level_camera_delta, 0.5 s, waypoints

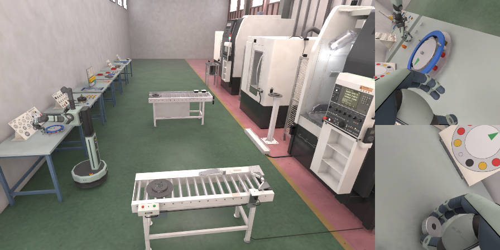R -2104 1444 3422, 0 100 -1, -89 0 -45, 23, tips 13 23 104, 20 59 105, 5 58 104, -9 34 53. L -1951 1336 2652, 0 100 0, 13 0 -99, 35, tips 12 -16 104, 20 -63 105, 5 -63 105, -8 -34 55. Base. Camera 2307, 1 41 91, 100 -1 0

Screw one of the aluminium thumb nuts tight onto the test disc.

R500467498500499500485t502518494i499488497m500490497r500500497 L500500500t500501500i500500499m500500499r500500500 B500500500
